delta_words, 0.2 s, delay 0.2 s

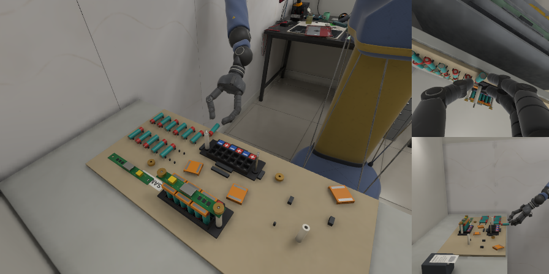R 27 480 636, -39 58 -71, 92 26 -30, 27, tips 0 -25 176, 15 24 178, -15 24 178. Base. Camera 529, -3 67 74, 100 5 0

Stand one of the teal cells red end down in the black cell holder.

R right 1 down 9 away 4 tipnear 16 cw 6 tipright 4 open 1t500500500i500500500m500500500 B500500500
